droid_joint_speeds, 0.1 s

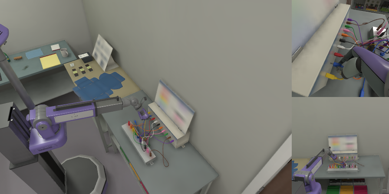R joints -3 81 173 -20 -58 105, 808 6 76, 42 37 -83, 14 -93 -34, 0, tips 15 45 121, 15 66 123, 6 33 70, -8 29 64, -17 31 56. Torso joints 697. Base. Camera 467 -1046 1392, 21 68 -70, 95 -32 -3

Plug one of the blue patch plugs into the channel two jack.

[-0.05, 0.02, 0.046, -0.11, -0.20, 0.28, 1.00, 0.005, 0.011, -0.008, 0.006, -0.015, -0.015, 0.000, 0.000, 0.000, 0.000, 0.000, 0.000, 0.000, 0.000, 0.000, 0.000, 0.000, 0.000, 0.00]
